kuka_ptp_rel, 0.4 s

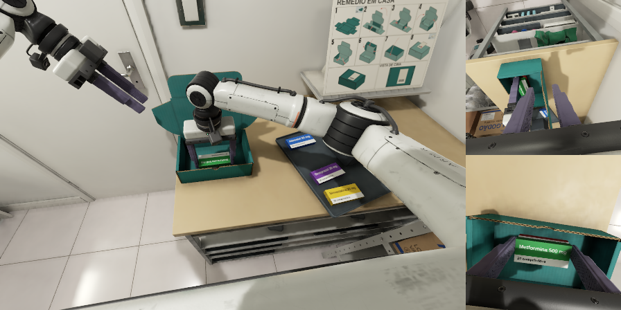R joints 73 7 -79 75 71 -94 65, 488 2 882, 0 -1 -100, 0 100 -1, 104. L joints 81 33 -58 55 99 -96 -67, 598 190 1051, -1 -55 -84, 100 0 -1, 36. Torso joints 390. Base. Head -8 52. Camera 145 -10 1352, 61 -9 -79, -14 -99 0

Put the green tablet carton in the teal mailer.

R: PTP_REL {A1 -0.65, A2 -0.33, A3 -0.24, A4 -1.02, A5 -0.38, A6 0.72, A7 -0.47}
R: GRIP(101.9)
L: PTP_REL {A1 0.01, A2 -0.03, A3 0.00, A4 -0.10, A5 0.00, A6 -0.01, A7 -0.07}
